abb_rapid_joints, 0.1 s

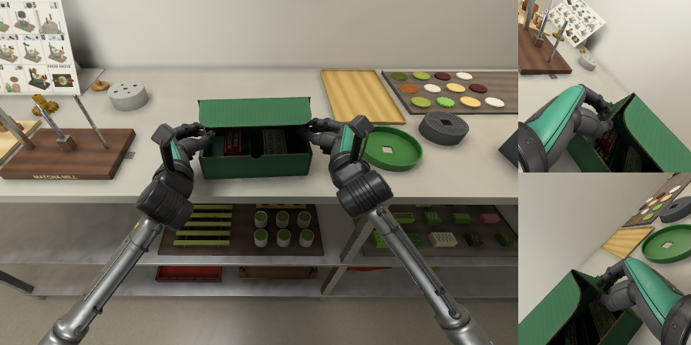R joints 12 23 -24 118 -17 -45 122, 576 -110 958, 71 65 -25, 67 -74 -4, 8, tips 15 32 125, 24 55 125, 5 55 127, -10 43 56, -22 42 51. L joints 10 22 -27 121 -30 -53 132, 561 119 957, 80 -54 -25, -55 -83 3, 8, tips 15 -33 125, 25 -58 127, 7 -56 127, -10 -43 56, -22 -42 51. Torso joints 252. Base. Head 0 41. Camera 133 0 1303, 67 0 -74, 0 -100 0
T_ROB_R: MoveAbsJ [11.6,22.7,-23.6,118.3,-17.1,-44.8,122.4], vmax, fine, tool0;
T_ROB_R: g_MoveTo 7.8;
T_ROB_R: Set_thumb [14.7,32.3,124.9];
T_ROB_R: Set_index [24.2,54.9,125.3];
T_ROB_R: Set_middle [5.4,55.3,126.9];
T_ROB_R: Set_ring [-10.3,43.2,55.9];
T_ROB_R: Set_little [-22.0,41.8,50.8];
T_ROB_L: MoveAbsJ [10.1,22.2,-27.2,121.0,-30.1,-53.3,132.1], vmax, fine, tool0;
T_ROB_L: g_MoveTo 8.4;
T_ROB_L: Set_thumb [15.2,-33.4,124.9];
T_ROB_L: Set_index [24.8,-57.8,126.6];
T_ROB_L: Set_middle [7.2,-55.8,126.7];
T_ROB_L: Set_ring [-10.0,-42.6,56.0];
T_ROB_L: Set_little [-21.9,-42.1,50.8];
Set_torso [252.3];
Set_base [0.0,0.0,0.0];
Set_head [0.0,41.4];

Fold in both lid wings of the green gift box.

T_ROB_R: MoveAbsJ [12.3,26.1,-23.4,118.0,-11.6,-42.6,121.0], vmax, fine, tool0;
T_ROB_R: g_MoveTo 0.0;
T_ROB_R: Set_thumb [18.7,48.3,120.9];
T_ROB_R: Set_index [21.5,46.3,122.0];
T_ROB_R: Set_middle [5.0,41.9,120.4];
T_ROB_R: Set_ring [-10.4,43.5,55.8];
T_ROB_R: Set_little [-21.6,41.8,50.7];
T_ROB_L: MoveAbsJ [10.1,25.0,-26.4,121.4,-25.4,-50.8,130.9], vmax, fine, tool0;
T_ROB_L: g_MoveTo 0.0;
T_ROB_L: Set_thumb [16.5,-48.7,120.0];
T_ROB_L: Set_index [22.4,-48.1,123.4];
T_ROB_L: Set_middle [5.9,-45.6,122.3];
T_ROB_L: Set_ring [-10.1,-42.5,56.1];
T_ROB_L: Set_little [-21.5,-42.1,50.7];
Set_base [0.0,0.1,0.0];
